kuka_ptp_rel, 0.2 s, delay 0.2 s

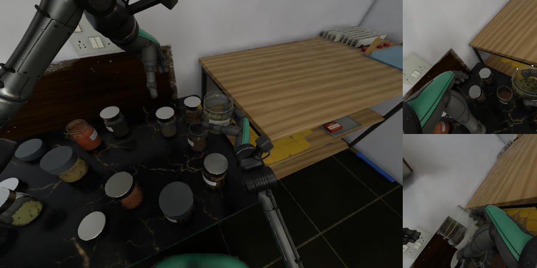R joints 0 4 -18 123 -16 -19 104, 547 -50 862, 64 77 0, 77 -64 1, 87, tips 14 -6 124, 21 96 125, 4 95 126, -12 96 122, -28 91 109. L joints 80 35 -43 109 52 -101 52, 566 110 969, -5 -12 -99, -100 2 5, 96, tips 15 20 119, 21 -113 121, 4 -114 121, -13 -114 117, -28 -110 98. Torso joints 154. Base. Head 0 36. Camera 193 0 1188, 65 0 -76, 0 -100 0

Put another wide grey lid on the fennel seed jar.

R: PTP_REL {A1 -0.01, A2 0.01, A3 0.03, A4 -0.07, A5 0.01, A6 0.06, A7 0.02}
R: GRIP(71.7)
R: SET_thumb({thumb_x 1.2, thumb_y -0.8, thumb_z -0.1})
L: PTP_REL {A1 -4.32, A2 7.14, A3 3.02, A4 -0.81, A5 2.36, A6 3.75, A7 -2.47}
